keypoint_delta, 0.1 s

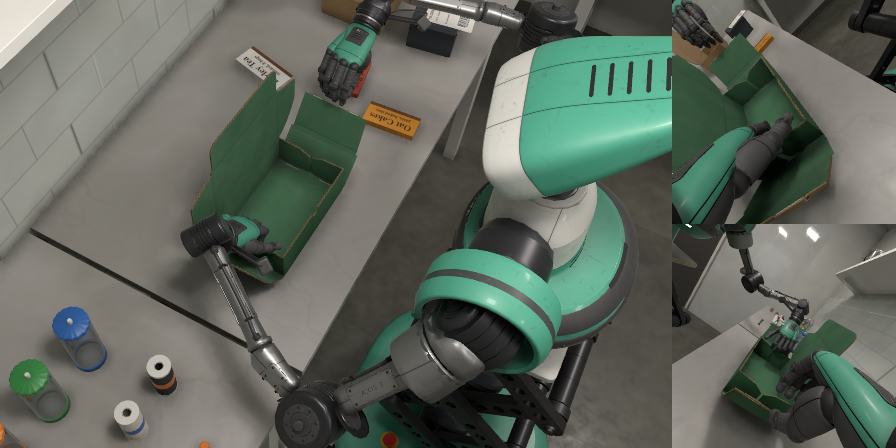R 91 1166 1007, -20 90 -38, -44 -43 -79, 21, tips 15 29 124, 21 65 125, 4 65 125, -13 65 122, -28 67 109. L -100 1259 669, -11 99 -10, -47 -14 -87, 0, tips 64 -96 80, 23 -80 105, 5 -84 111, -13 -78 106, -32 -69 91. Base. Camera 1321, 5 85 52, 100 -6 0

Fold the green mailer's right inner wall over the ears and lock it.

R498502504503502504500499496t500500500i500500499m500500500r500500500l500500500 L498510502501499492500500492t500500500i501499501m500499501r499497502l500500500 B500500500
